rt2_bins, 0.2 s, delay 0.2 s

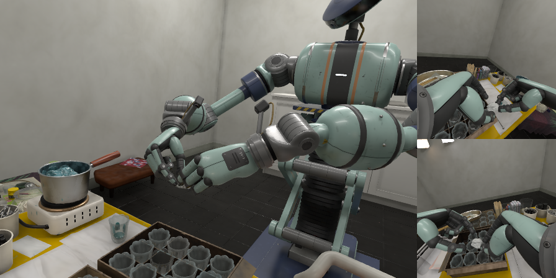R 664 -214 679, 19 69 -70, 96 -26 0, 0, tips 15 38 124, 16 54 125, 6 44 65, -10 42 57. L 674 -168 694, -20 -72 -67, -96 27 0, 19, tips 15 -23 124, 15 -70 125, 6 -43 74, -10 -40 66. Camera 1086 119 896, -83 -51 -22, -54 84 8

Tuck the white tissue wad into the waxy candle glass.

0 128 128 128 128 128 128 254 128 128 128 128 128 128 128 128 128 128 128 128 127 125 125 128 128 128 205 128 132 130 128 123 130 128 128 130 128 128 130
